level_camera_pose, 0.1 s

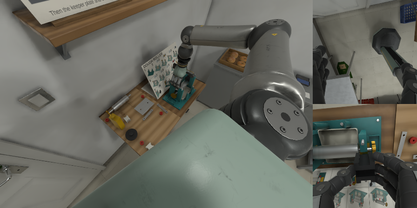R 151 570 557, 0 100 0, -63 0 -78, 28, tips 0 -23 145, 23 21 147, 0 22 147, -23 22 146. L -521 188 -151, 2 100 1, 81 -2 59, 126, tips 0 76 145, 23 -74 147, 0 -74 147, -23 -74 147. Base. Head -36 56. Camera 765, 0 83 55, 100 0 0
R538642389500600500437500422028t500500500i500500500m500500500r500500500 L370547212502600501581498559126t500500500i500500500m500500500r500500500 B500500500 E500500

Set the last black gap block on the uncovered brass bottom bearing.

R538644389499600498437498422013t500515495i500491498m500490497r500492498 L370547212501600501581498559126 E501500
